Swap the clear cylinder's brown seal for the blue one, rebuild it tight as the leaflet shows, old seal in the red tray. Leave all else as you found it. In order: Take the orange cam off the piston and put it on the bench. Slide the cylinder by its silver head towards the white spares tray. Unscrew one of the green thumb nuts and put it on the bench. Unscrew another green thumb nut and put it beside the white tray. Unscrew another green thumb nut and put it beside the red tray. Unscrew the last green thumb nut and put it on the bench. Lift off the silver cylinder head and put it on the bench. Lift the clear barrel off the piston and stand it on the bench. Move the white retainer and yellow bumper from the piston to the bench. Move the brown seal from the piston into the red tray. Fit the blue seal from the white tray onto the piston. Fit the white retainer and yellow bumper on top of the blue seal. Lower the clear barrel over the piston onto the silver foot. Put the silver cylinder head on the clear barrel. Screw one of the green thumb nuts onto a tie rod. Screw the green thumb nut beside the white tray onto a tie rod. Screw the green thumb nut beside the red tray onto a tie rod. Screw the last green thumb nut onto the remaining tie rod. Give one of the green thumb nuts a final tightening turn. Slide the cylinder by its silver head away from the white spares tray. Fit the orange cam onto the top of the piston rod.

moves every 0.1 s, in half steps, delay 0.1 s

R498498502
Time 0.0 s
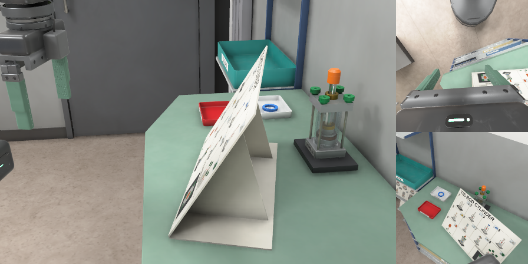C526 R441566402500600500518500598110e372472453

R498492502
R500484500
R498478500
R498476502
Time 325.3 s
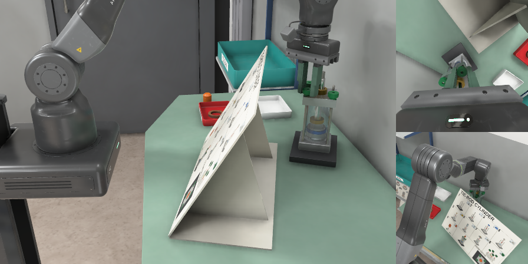C526 R564593487500600500440500580022e482491494

R496498500500620500500
R496498500500620500500
R496498500500618500500
R496498500500618500500
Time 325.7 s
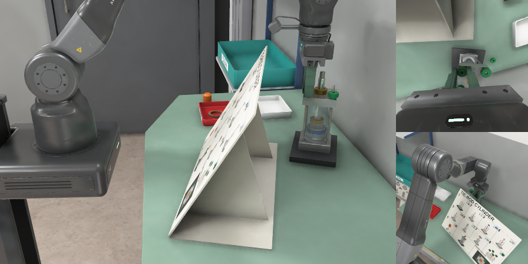C526 R564593487500600500525500597022e482490494

R496498500500620500500
R496498502500620500500
R496498502500620500500
R496498502500620500500
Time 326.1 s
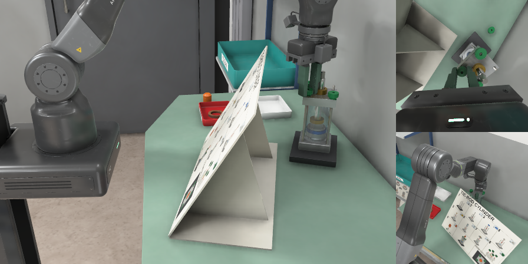C526 R564593486500600500591500541022e482490494

R496498502500620500500
R498498502500618500500
R498498502500618500500
R498498502500616500510
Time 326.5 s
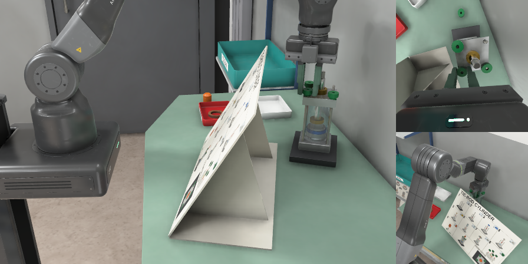C526 R564593486500600500589500455022e482490494

R498498502500594500505
R498498500500568500500
R498498500500536500500
R498498500500512500500
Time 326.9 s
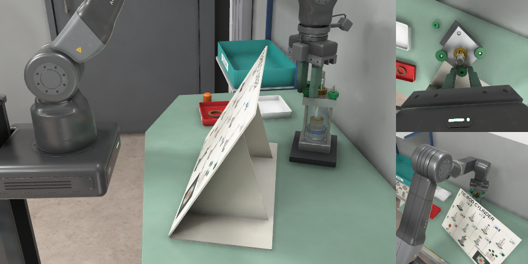C526 R564593487500600500545500411033e482491494

hold
hold
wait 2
R498498500500450500500
R498498500500400500500
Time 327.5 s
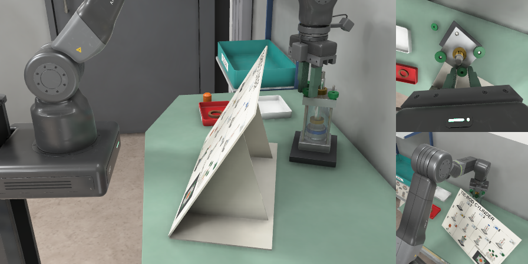C526 R564593487500600500547500412027e482491494

R498498500500382500500
R498500500500380500500
R498500500500380500500
R498498500500380500500
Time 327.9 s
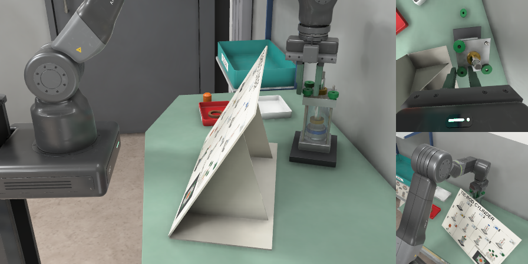C526 R564593487500600500598500481027e482491494

R498498500500382500500
R498498500500382500500
R498498500500380500500
R498498500500380500500
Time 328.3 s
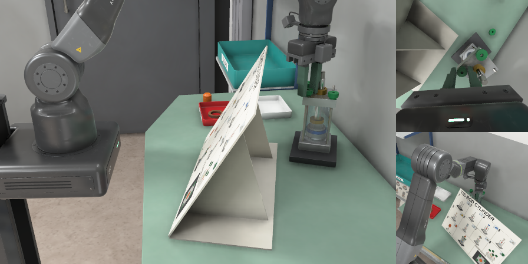C526 R564593487500600500577500564027e482490494

R498498500500380500500
R498498500500380500500
R496500500500382500500
R496500500500382500500
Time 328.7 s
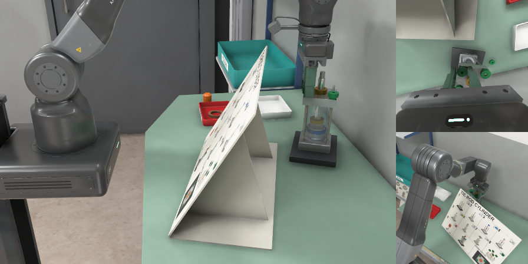C526 R564593487500600500497500600027e482490494

R498498500500380500500
R500498500500380500500
R498498500498380500500
R498498500498380500500
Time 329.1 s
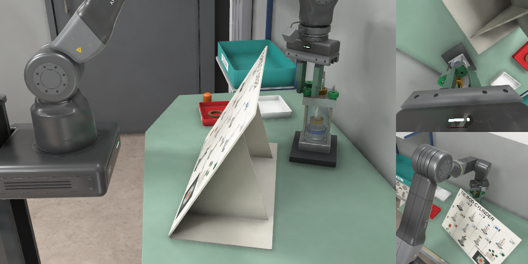C526 R564593487500600500420500560027e482491494

R498498500500382500500
R498500500500382500500
R498500500500380500500
R498498500500380500500
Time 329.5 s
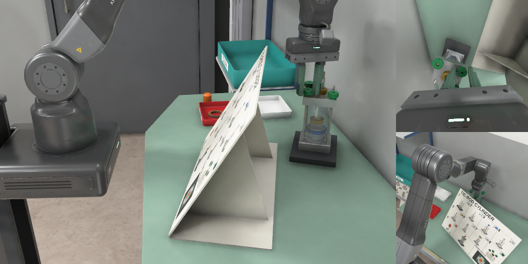C526 R564593487500600500403500475027e482491494

R498498500500380500500
R498498500500386500472
R498498500500406500500
R498498500500440500500
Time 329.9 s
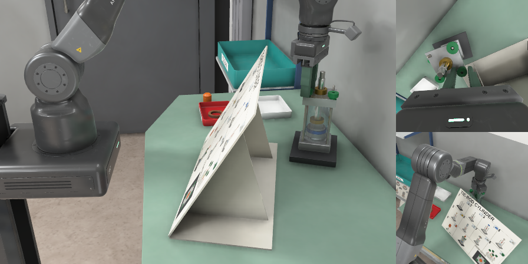C526 R564593487500600499455499410027e482491494

R498498500500514500500
R498498500500582498500
R498498500500614498500
R498498500500620500500
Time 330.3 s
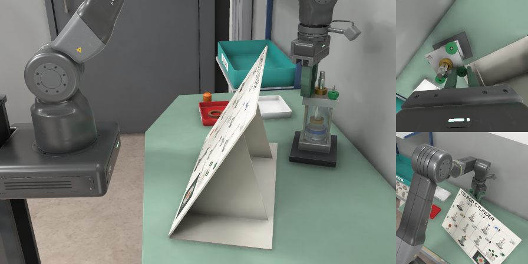C526 R564593487500600499436500423022e482491494

R498498500502620500500
R498498500502620500500
R498498500500620500500
R498498500500620500500
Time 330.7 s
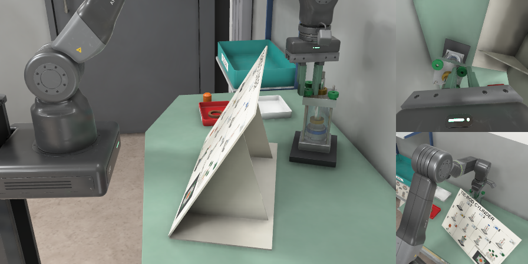C526 R564593487500600500400500503022e482491494

R498498500500618500500
R498498500500618500500
R498498500500620500500
R498498500500620500500
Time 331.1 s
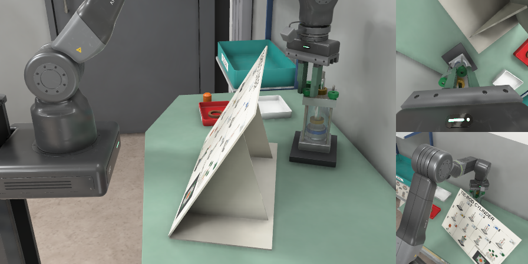C526 R564593487500600500440500580022e482491494

R498498500500620500500
R498498500500620500500
R498498500500620500500
R498498500500620500500
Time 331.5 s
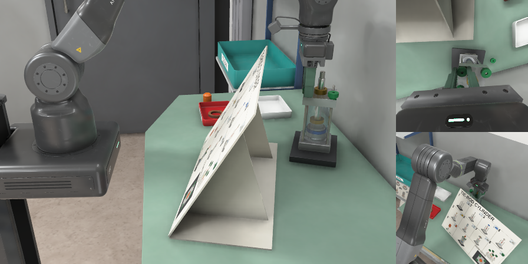C526 R564593487500600500525500597022e482491494

R498498500500618500500
R498498500500618500500
R498498500500620500500
R498498500500620500500
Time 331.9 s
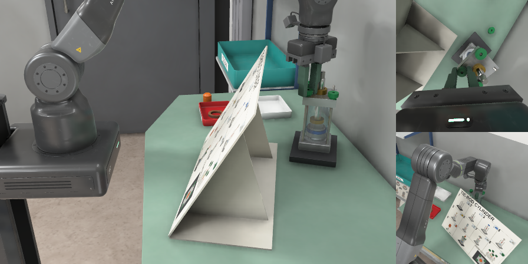C526 R564593487500600500591500541022e482491494

R498498500500620500500
R498498500500620500500
R498498500500620500500
R498498500500614500510
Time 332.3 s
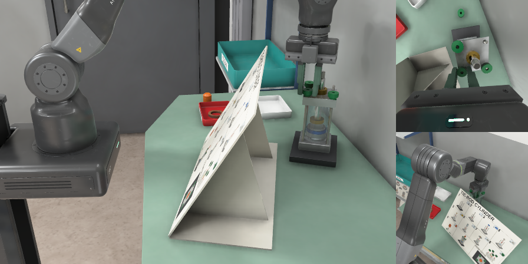C526 R564594487500600500589500454022e482491494

R498498500500594500506
R498498500500560500500
R498498500500486500500
R496500500500418500500
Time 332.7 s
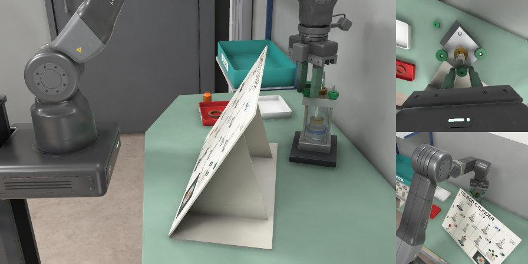C526 R564593487500600500552500414032e482491494

R496500500500386500500
R498498500500380500500
R498498500500380500500
R498498500500380500500
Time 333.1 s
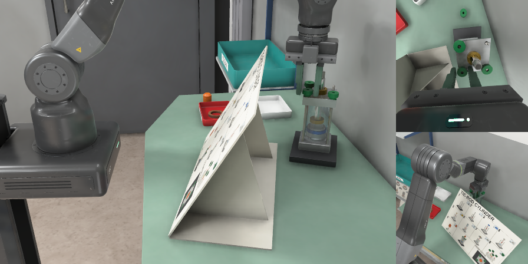C526 R564594487500600500598500481028e482490494

R498498500500380500500
R498498500500382500500
R498500500500382500500
R498500500500380500500
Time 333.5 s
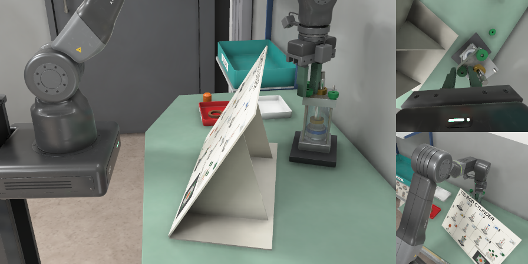C526 R564594487500600500577500564028e482490494

R498498500500380500500
R498498500500380500500
R498498500500380500500
R498498500500382500500
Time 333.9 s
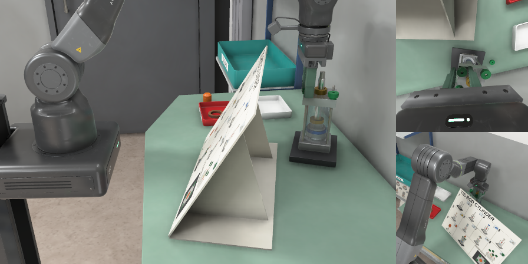C526 R564594487500600501497499600028e482490494

R498498500498382500500
R498500500498380500500
R498500500500380500500
R498498500500380500500
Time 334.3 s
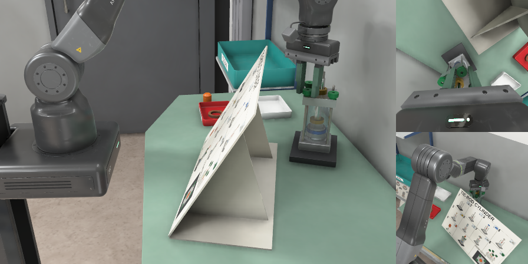C526 R564594487500600500420500560028e482491494

R498498500500380500500
R498498500500382500500
R498498500500382500500
R498498500500380500500
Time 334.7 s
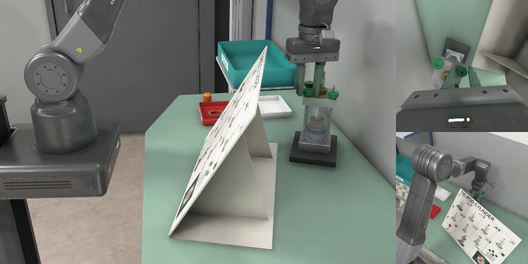C526 R564594486500600500403500476028e483491494

R498498502500380500500
R498500500500384500472
R498500500500406500500
R498498500500434500500
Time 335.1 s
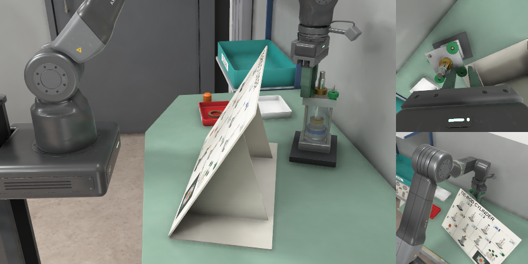C526 R564594487500600499456499410028e483491494

R498498500502464498500
hold
R498498500500498500500
hold
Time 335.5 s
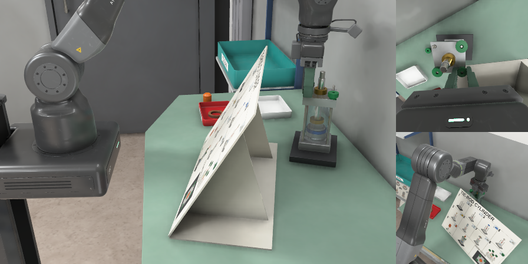C526 R564594487500600500478500403021e482491494

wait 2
R498498500500550500500
R498498500500600500500
R498498500500618500500
R498498500500620500500
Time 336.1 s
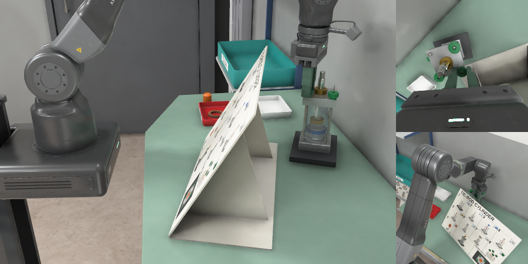C526 R564594487500600500444500417021e482491494

R498498500500620500500
R498498500500620500500
R498498500500620500500
R498498500500618500500
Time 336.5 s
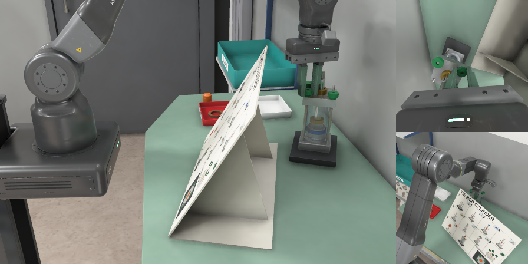C526 R564594487500600500400500492021e482491494

R498498500500618500500
R498498500500620500500
R498498500500620500500
R498498500500620500500
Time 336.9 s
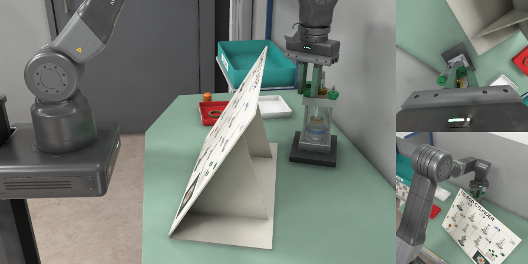C526 R564594487500600500431500573021e482491494

R498498500500620500500
R498498500500620500500
R498498500500620500500
R498498500500618500500
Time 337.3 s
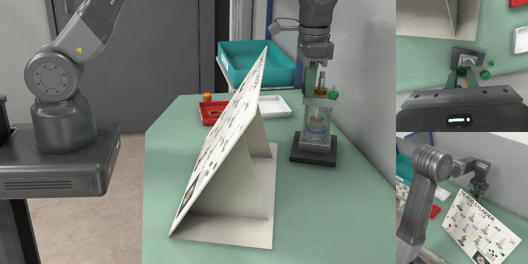C526 R564594487500600500514500599021e482491494

R498498500500618500500
R498498500500620500500
R498498500500620500500
R498498500500620500500
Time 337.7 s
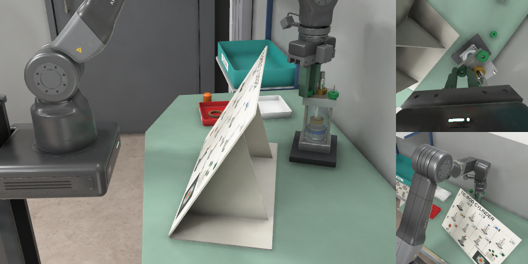C526 R564594487500600500586500551021e482491494

R498498500500620500500
R498498500500620500500
R498498500500620500500
R498498500500614500510
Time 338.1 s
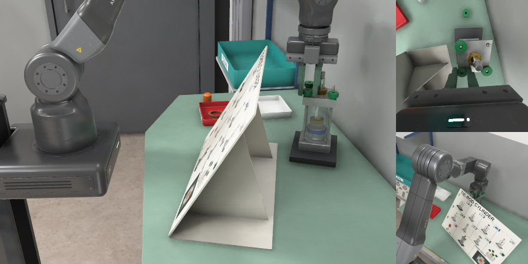C526 R564594487500600500593500464021e483491494

R498498500500594500507
R498498500500560500500
R498498500500486500500
R498498500500418500500
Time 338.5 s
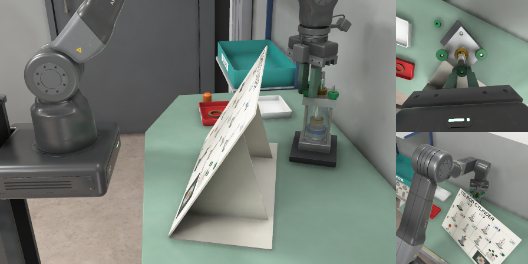C526 R564594487500600500550500414021e483491494

R498498500500386500500
R498498500500380500500
R498498500500380500500
R498498500500380500500
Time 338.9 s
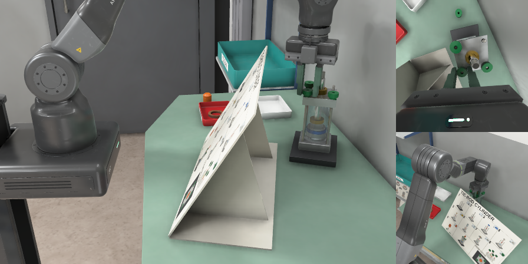C526 R564594487500600500595500469028e482491494

R496498500500380500500
R496498500500380500500
R498498502500380500500
R498500500500382500500
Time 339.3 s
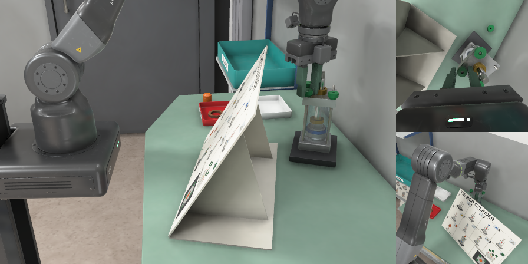C526 R564594486500600500583500556028e482491494

R498500500500382500500
R498498500500380500500
R498498500500380500500
R498498500500380500500
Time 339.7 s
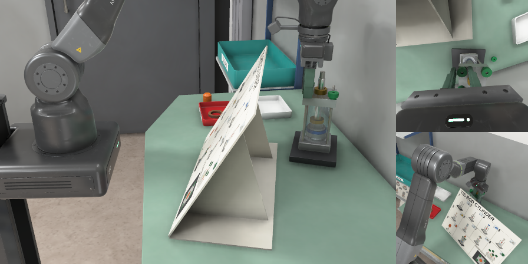C526 R564594487500600500508500600028e482491494

R498498500500380500500
R498498500500382500500
R498500500500382500500
R498500500500380500500
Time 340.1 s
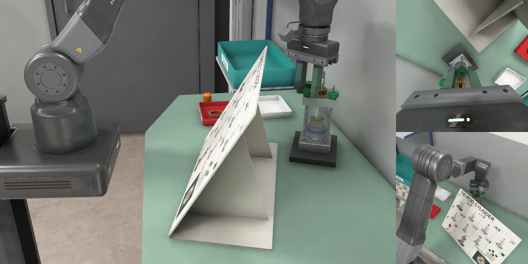C526 R564594487500600500427500569028e482491494

R498498500500380500500
R498498500500380498500
R498498500500380498500
R498498500500382500500
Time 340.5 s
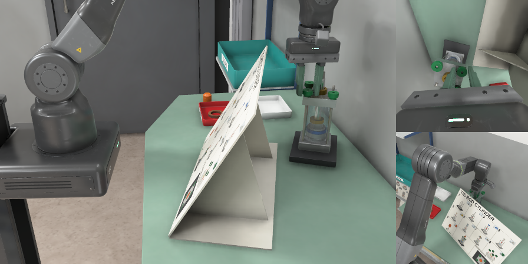C526 R564594487500600500401500486028e483491494

R498498500500382500500
R498500500500384500472
R498498500500406500500
R498498500500442500500
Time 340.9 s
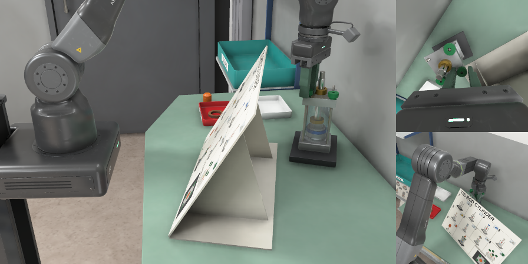C526 R564594487500600500448500415028e483491494

R498498500500514498500
R498498500500582498500
R498498500500614500500
R498498500500620500500
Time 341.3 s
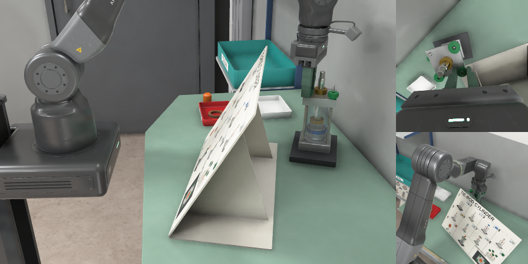C526 R564594487500600500444500417021e482491494

R498498500500620500500
R498498500500618500500
R498498500500618500500
R498498500500620500500
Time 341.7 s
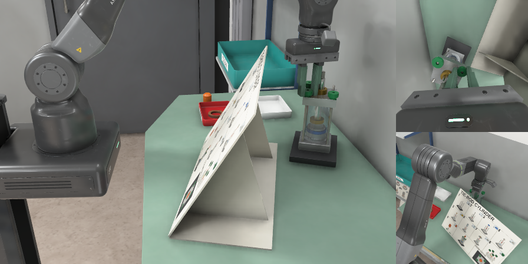C526 R564594487500600500400500491021e483491494

R498498500500620500500
R496498500500620500500
R496498500500620500500
R496498500500620500500
